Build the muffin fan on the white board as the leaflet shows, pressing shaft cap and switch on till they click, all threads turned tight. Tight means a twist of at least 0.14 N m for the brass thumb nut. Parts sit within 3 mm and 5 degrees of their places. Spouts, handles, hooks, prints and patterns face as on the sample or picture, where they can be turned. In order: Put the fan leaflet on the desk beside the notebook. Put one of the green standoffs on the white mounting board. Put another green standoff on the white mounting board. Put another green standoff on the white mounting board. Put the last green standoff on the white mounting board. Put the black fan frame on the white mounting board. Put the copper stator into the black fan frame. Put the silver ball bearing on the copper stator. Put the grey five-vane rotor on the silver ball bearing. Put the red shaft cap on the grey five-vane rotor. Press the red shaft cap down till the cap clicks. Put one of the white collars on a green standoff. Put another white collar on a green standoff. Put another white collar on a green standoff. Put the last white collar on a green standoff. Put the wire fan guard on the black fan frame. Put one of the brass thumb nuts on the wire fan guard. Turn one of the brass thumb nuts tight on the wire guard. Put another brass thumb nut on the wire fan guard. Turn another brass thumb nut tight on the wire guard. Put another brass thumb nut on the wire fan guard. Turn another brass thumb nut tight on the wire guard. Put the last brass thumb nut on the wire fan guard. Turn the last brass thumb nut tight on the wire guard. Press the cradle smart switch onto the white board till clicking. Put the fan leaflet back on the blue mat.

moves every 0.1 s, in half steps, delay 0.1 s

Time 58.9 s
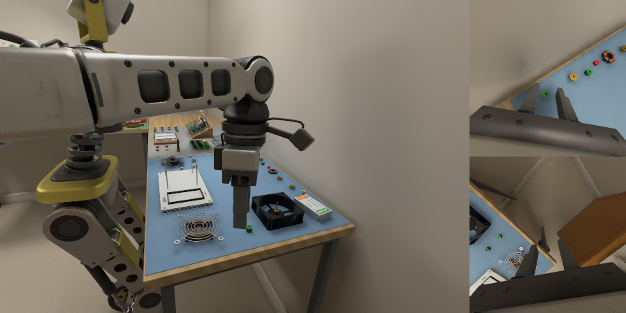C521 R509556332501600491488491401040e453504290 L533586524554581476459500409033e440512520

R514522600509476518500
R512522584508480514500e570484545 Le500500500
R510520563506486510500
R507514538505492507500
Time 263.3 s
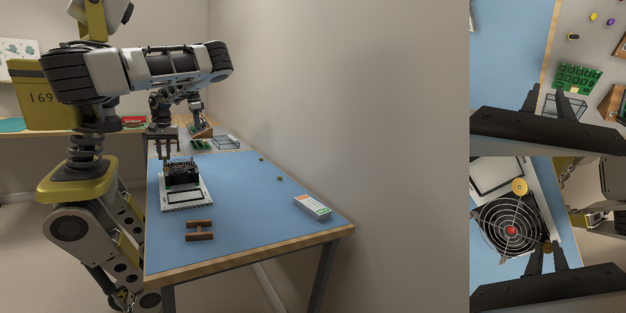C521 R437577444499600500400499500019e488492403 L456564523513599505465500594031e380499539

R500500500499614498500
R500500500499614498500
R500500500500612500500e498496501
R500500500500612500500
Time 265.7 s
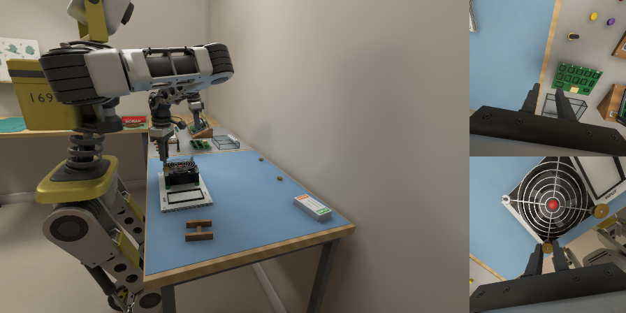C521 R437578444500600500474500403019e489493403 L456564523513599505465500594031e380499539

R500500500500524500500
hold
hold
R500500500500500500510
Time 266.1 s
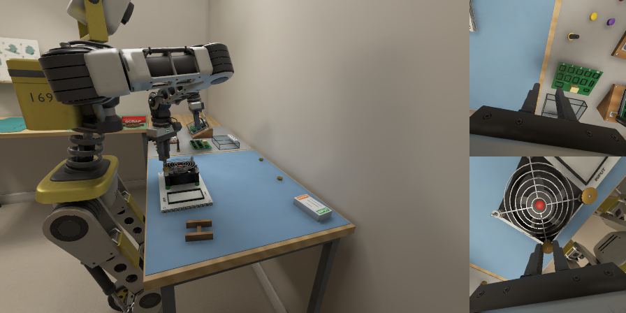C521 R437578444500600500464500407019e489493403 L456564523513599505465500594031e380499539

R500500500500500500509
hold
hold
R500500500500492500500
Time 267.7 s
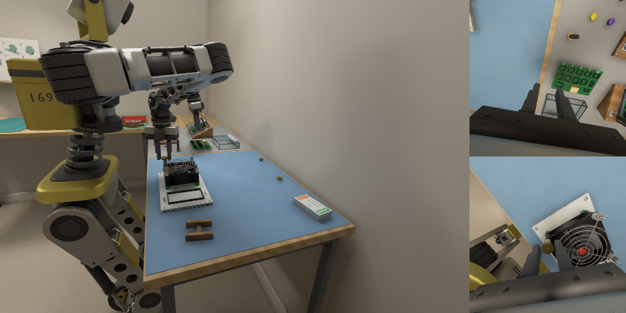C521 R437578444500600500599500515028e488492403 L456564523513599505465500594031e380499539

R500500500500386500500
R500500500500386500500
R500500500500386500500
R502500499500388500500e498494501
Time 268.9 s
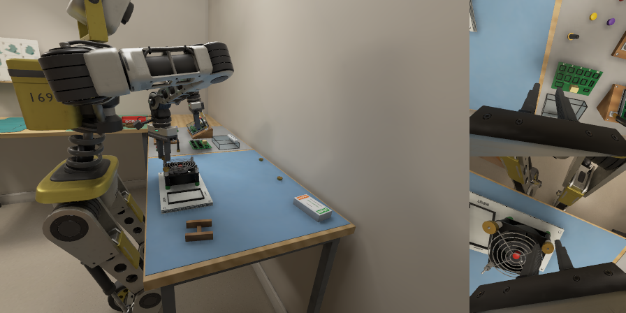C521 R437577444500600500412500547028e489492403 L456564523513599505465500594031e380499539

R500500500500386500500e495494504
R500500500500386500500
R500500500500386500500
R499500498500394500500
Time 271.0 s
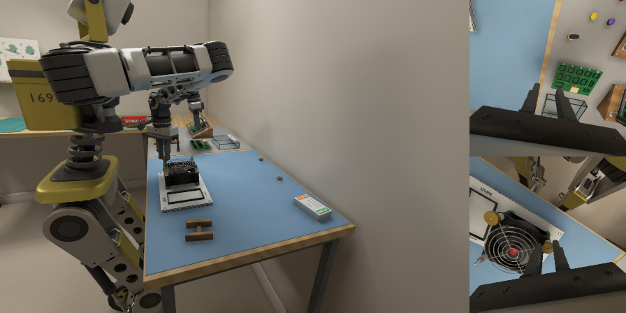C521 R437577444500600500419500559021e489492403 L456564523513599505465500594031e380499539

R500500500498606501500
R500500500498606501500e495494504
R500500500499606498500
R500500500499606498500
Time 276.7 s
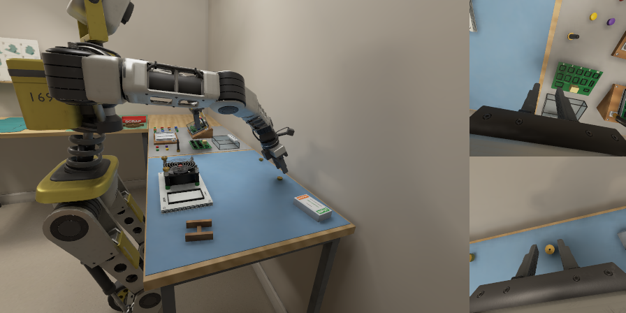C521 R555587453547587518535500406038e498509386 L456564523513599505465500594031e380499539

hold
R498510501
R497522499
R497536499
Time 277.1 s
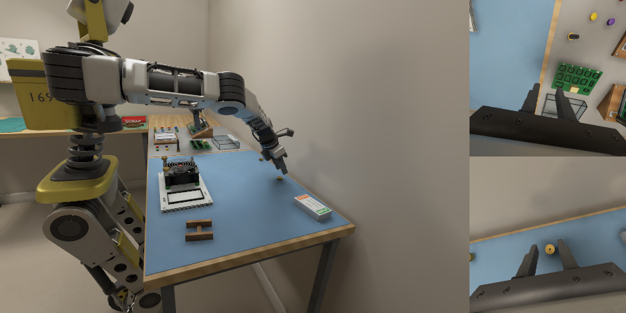C521 R554589453547586518535500406038e498510386 L456564523513599505465500594031e380499539

R498540501
R498534501
R498522501
R500510500
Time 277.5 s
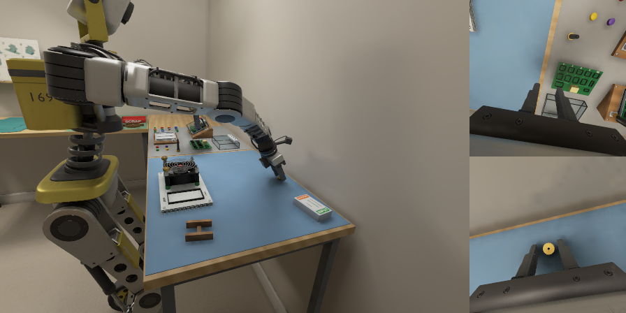C521 R554596453547586518535500406038e497515388 L456564523513599505465500594031e380499539

hold
hold
R500500500500500500462
hold
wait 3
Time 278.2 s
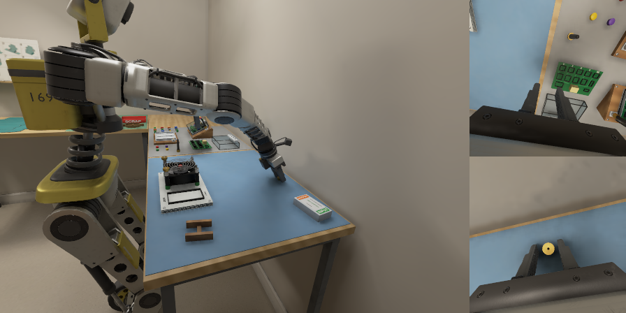C521 R554597453547586518535500406038e496516388 L456564523513599505465500594031e380499539

hold
hold
hold
R491484499500498500500
R478466500500494500500e514458486
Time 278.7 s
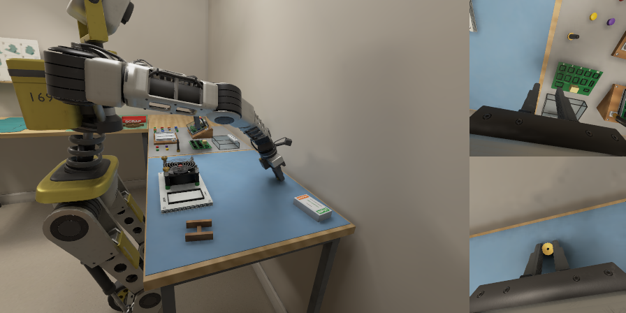C521 R554597453547587518535500407020e496516388 L456564523513599505465500594031e380499539

R448452499498488501500
R418450500497480503500
R400452499497476503500
R394458499498474505500
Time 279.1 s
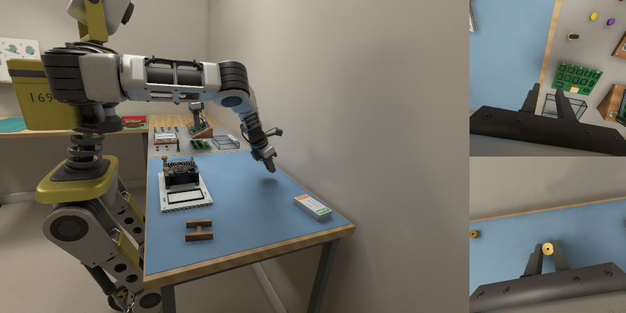C521 R541587454544587522546499411020e500504382 L456564523513599505465500594031e380499539

R392462500498472505500
R390464501499472503500e500454483
R390466499499472503500e496458491
R390468499499472503500e495464493
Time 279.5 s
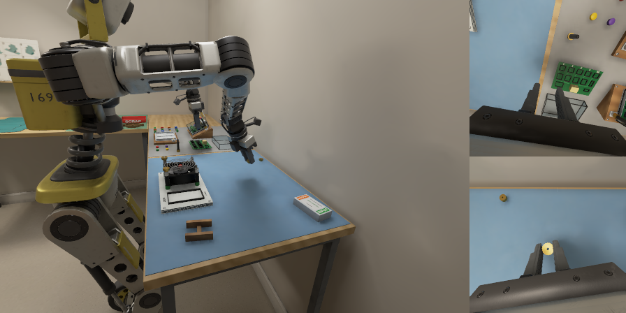C521 R518579454537588529562500422020e500493377 L456564523513599505465500594031e380499539

R389472501501472502500e495472498
R389472501502472499500e493474505
R389474501502472499500e492478512
R388476500500472500500e491482516
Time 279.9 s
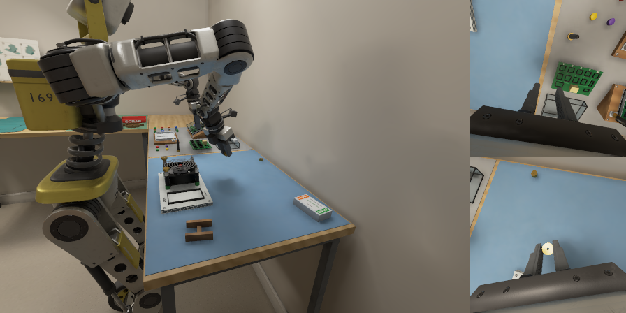C521 R494572454530588537577500436020e499486376 L456564523513599505465500594031e380499539

R388478500502472499500e490486523
R390480501502474499500e488490530
R408486500504478499500e488492530
R427496501504482499500
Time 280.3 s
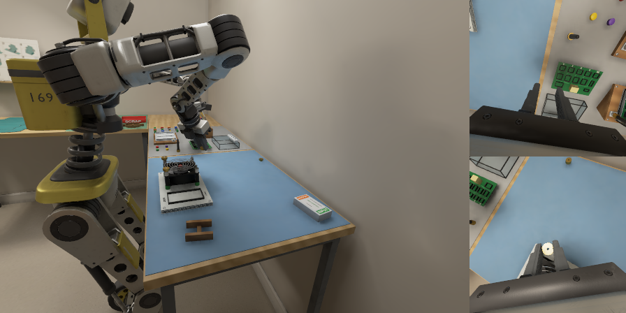C521 R471568454523587543588500453020e497483381 L456564523513599505465500594031e380499539

R457506500502488499500
R480514499
R496514500
R500510500
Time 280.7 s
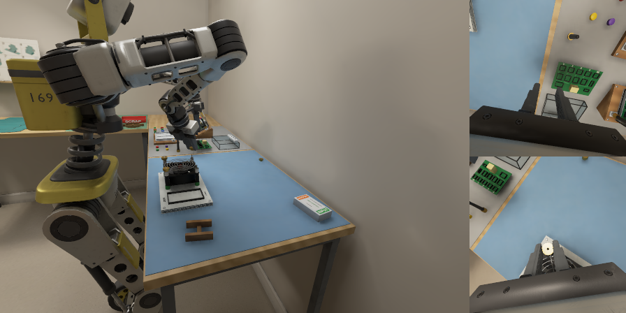C521 R463569454521586546591500459020e496484386 L456564523513599505465500594031e380499539

R502508499
R500506500
hold
R500502500
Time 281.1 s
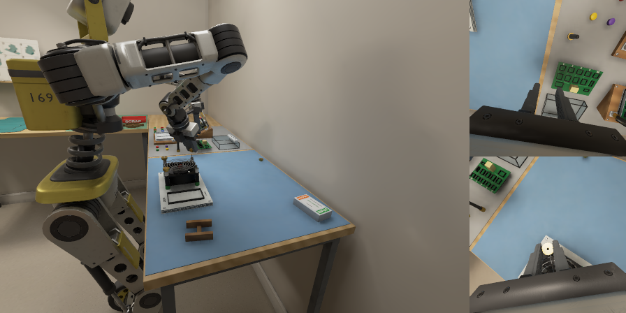C521 R463571454521586546591500459020e496486386 L456564523513599505465500594031e380499539

hold
hold
hold
R498506501
R496512500
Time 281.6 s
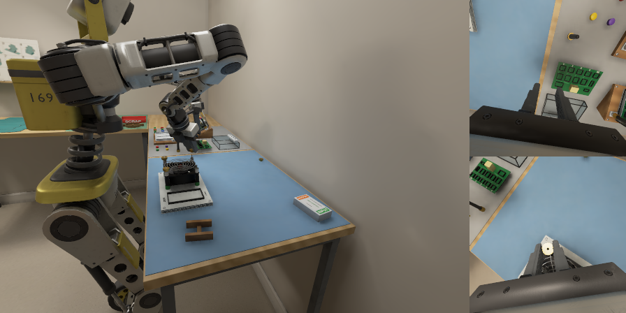C521 R463571454521586546591500459020e496487386 L456564523513599505465500594031e380499539

R497516499
R499516498
R500518500
R500518500
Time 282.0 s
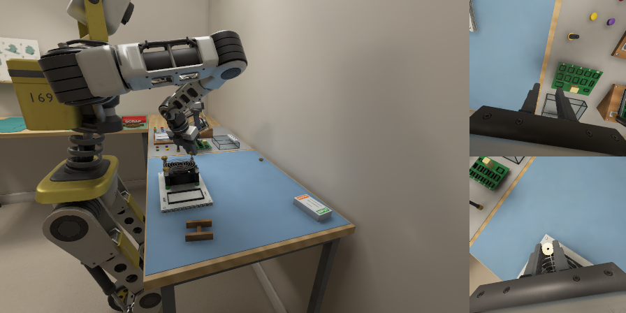C521 R462574454521586546591500459020e496489387 L456564523513599505465500594031e380499539

hold
R500502500
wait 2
R500500500500500500510
R500500500500500500508
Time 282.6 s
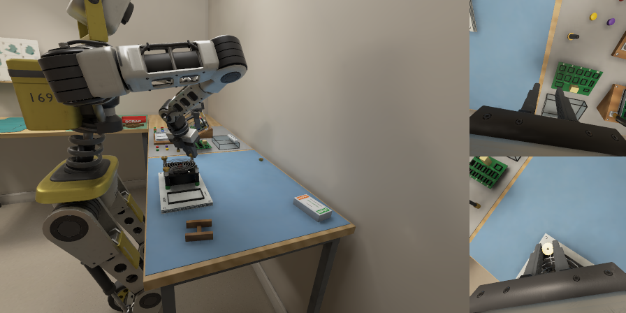C521 R462576454521587546591500459020e497491388 L456564523513599505465500594031e380499539

hold
hold
R500500500498500501500
R500500500493500503500e494484507
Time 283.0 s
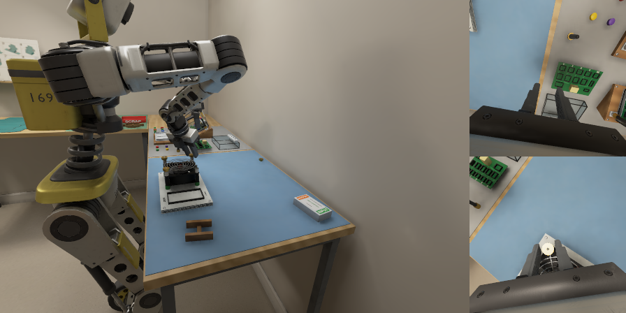C521 R462576454521587546591500459028e497491388 L456564523513599505465500594031e380499539

R500500500485500506500
R499502498478500509500
R499502498472500511500
R499502498471500514500
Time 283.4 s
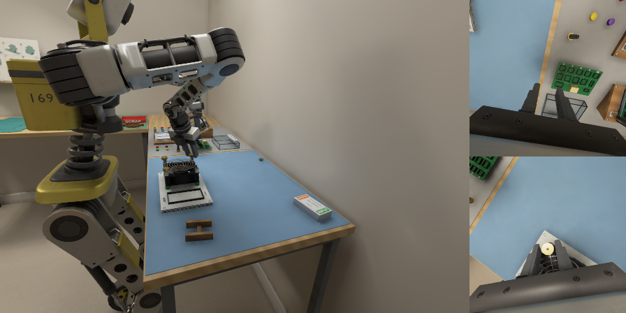C521 R462576454516593534591499459028e495487390 L456564523513599505465500594031e380499539

R499502498471500514500
R499502496471500514500
R499502496470500512500
R497502497474500510500
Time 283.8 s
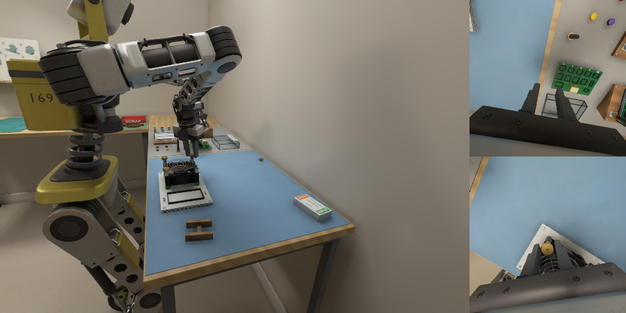C521 R462577453506599514591500459028e493486393 L456564523513599505465500594031e380499539

R497500499480500510500
R499500498488500507500
R499500498493500503500
hold
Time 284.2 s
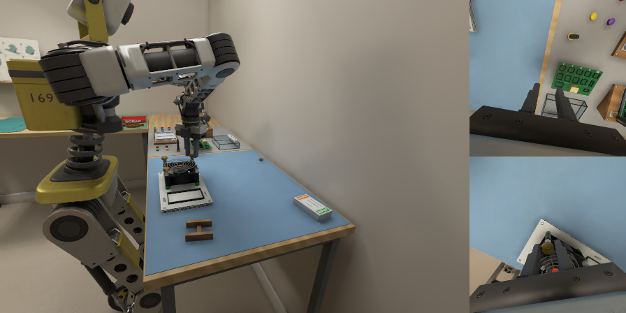C521 R462577453500600500591500459028e492489396 L456564523513599505465500594031e380499539

hold
hold
R500500500500456500500e500498500
R500500500500414500500
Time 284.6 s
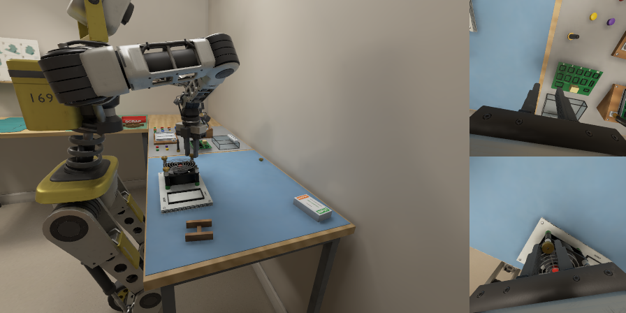C521 R462577453500600500595500470028e492489397 L456564523513599505465500594031e380499539

R500500500500396500500
R500500500500394500500
R500500500500394500500
R500502500500394500500
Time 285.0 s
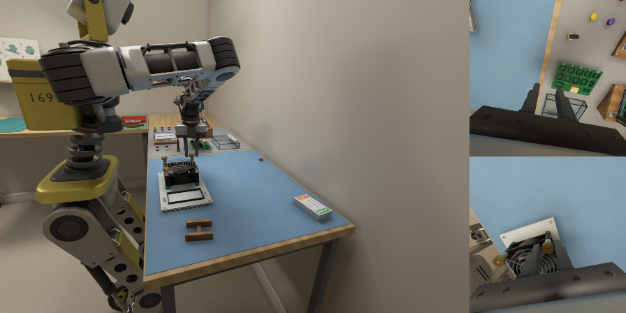C521 R462577453500600500589500545028e493491396 L456564523513599505465500594031e380499539

R500502500500394500500
R500500500500394500500
R500498500500394500500e500500500
R500500500500394500500
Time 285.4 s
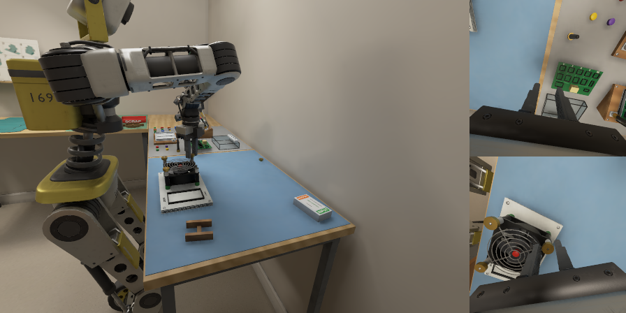C521 R461577453500600500541500591028e493493395 L456564523513599505465500594031e380499539

R500500500500394500500
R500500500498394501500
R502500499498394501500
R500500500500394500500
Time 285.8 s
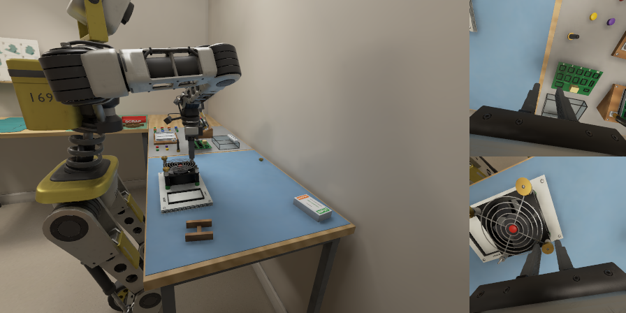C521 R462577453500600500465500594028e494494395 L456564523513599505465500594031e380499539

R500500500500394500500
R500500500500394500500
R501500502500394500500
R500500500500394500500e500500500
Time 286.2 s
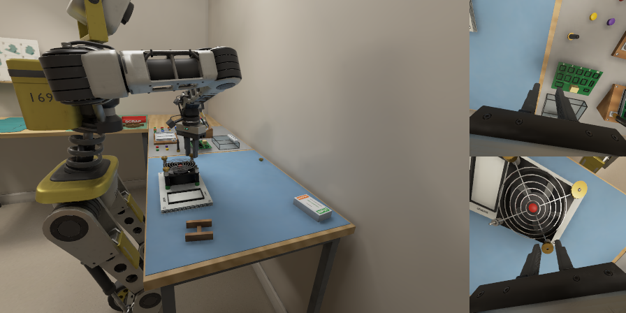C521 R462577453500600500409500542028e494496394 L456564523513599505465500594031e380499539

R500500500500394500500
R500500500500400500500
R500500500500436500500
R500500500500476500500
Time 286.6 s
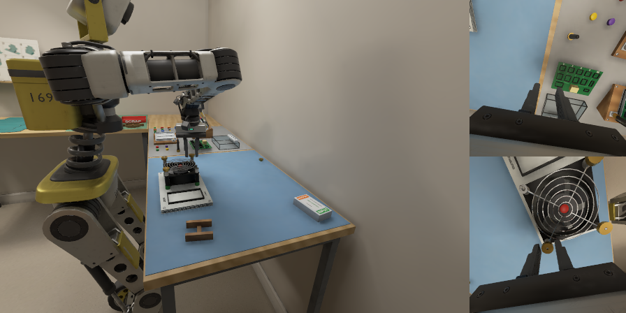C521 R462577453500600500404500471028e494496394 L456564523513599505465500594031e380499539

hold
R500500500500500500472
hold
hold
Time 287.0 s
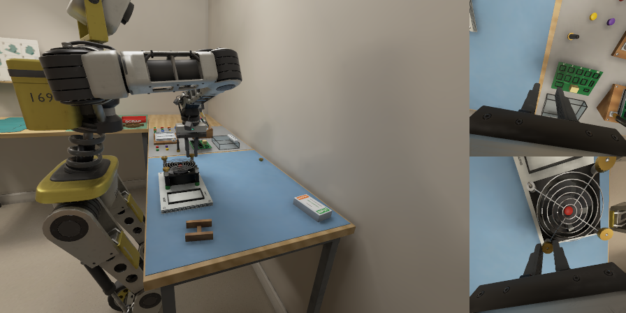C521 R462577453500600500406500467020e495496394 L456564523513599505465500594031e380499539

hold
R500500500500508500500
R500500500500546500500
R500500500500588500500
R500500500500608500500e497492503
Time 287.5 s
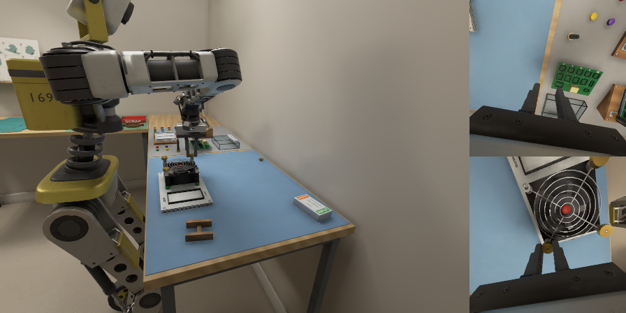C521 R462577453500600500401500489019e494496394 L456564523513599505465500594031e380499539

R500500500500612500500
R500500500500614500500
R500500500500614500500
R500500500500614500500
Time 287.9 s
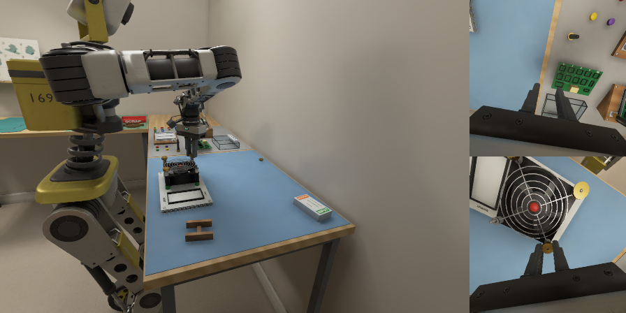C521 R462577453500600500418500557019e494495394 L456564523513599505465500594031e380499539

R500500500500614500500e497490503
R500500500500614500500
R500500500500614500500
R500500500500614500500
